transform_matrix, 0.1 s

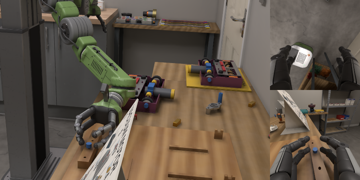R 362 -756 64, -22 -94 -24, -97 23 0, 27, tips 18 -21 147, 18 21 147, -18 21 146, -18 -22 147. L 90 528 86, 0 0 -100, 92 39 0, 126, tips 18 74 147, 18 -74 147, -18 -74 147, -18 74 147. Base. Camera 558 -1608 524, -9 93 -35, 99 11 4
right matrix: -0.052 -0.973 -0.223 0.362 -0.237 0.229 -0.944 -0.756 0.970 0.004 -0.243 0.064; gripper: 0.027; thumb: 0.018 -0.021 0.147; index: 0.018 0.021 0.147; middle: -0.018 0.021 0.146; ring: -0.018 -0.022 0.147
left matrix: -0.394 0.919 -0.002 0.090 0.919 0.394 0.005 0.528 0.005 0.000 -1.000 0.086; gripper: 0.126; thumb: 0.018 0.074 0.147; index: 0.018 -0.074 0.147; middle: -0.018 -0.074 0.147; ring: -0.018 0.074 0.147
base: 0.000 0.000 0.000

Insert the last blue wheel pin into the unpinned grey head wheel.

right matrix: -0.050 -0.973 -0.224 0.362 -0.238 0.229 -0.944 -0.756 0.970 0.006 -0.243 0.063; gripper: 0.020; thumb: 0.018 -0.015 0.147; index: 0.018 0.016 0.147; middle: -0.018 0.016 0.146; ring: -0.018 -0.017 0.147
left matrix: -0.393 0.919 -0.001 0.090 0.919 0.393 0.003 0.528 0.003 0.000 -1.000 0.085
